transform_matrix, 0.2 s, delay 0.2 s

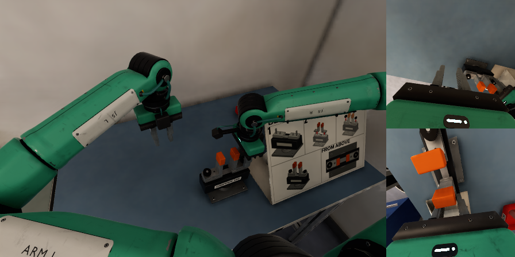R 457 237 119, 3 -6 -100, 91 42 0, 30. L 408 484 232, -2 -2 -100, 56 -83 0, 30. Base. Camera 40 334 648, 71 12 -70, 15 -99 -2
right matrix: -0.420 0.907 0.034 0.457 0.905 0.421 -0.063 0.237 -0.071 0.004 -0.997 0.119; gripper: 0.030
left matrix: 0.828 0.560 -0.018 0.408 0.560 -0.828 -0.016 0.484 -0.024 0.003 -1.000 0.232; gripper: 0.030
base: 0.000 0.000 0.000

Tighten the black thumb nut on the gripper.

right matrix: -0.922 0.381 0.067 0.456 0.380 0.924 -0.025 0.236 -0.072 0.002 -0.997 0.119
left matrix: 0.828 0.560 -0.018 0.408 0.560 -0.828 -0.017 0.484 -0.024 0.004 -1.000 0.232
